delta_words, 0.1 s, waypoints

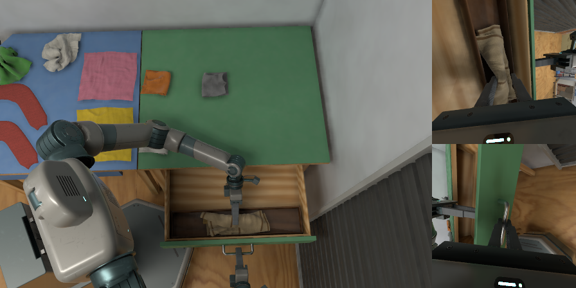R 105 1629 106, -2 61 79, 3 79 -61, 12. L 91 1602 245, 3 75 -66, 3 -66 -75, 43. Base. Camera 2357, 1 94 34, 100 -1 0

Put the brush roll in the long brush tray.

R down 1 near 1 tipaway 0 close 6 L up 11 away 11 tipaway 0 B500500500
